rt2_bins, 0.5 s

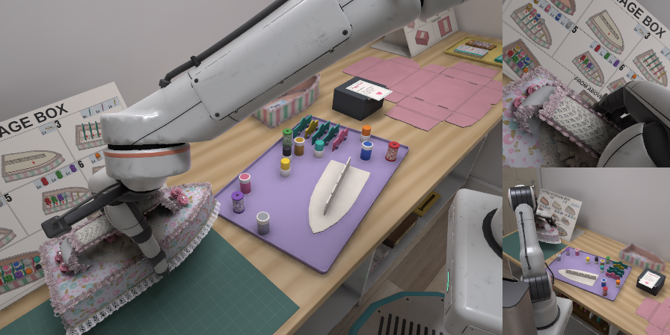R 691 284 111, 0 -1 -100, 92 -38 0, 136, tips 21 -15 174, 30 150 176, 6 138 178, -17 139 173, -40 139 150. Base. Camera 327 534 570, 36 -68 -64, -90 -42 -5

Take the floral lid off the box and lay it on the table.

0 128 145 88 128 128 128 27 129 128 128 128 127 128 128 128 128 128 128 128 128 128 128 128 128 128
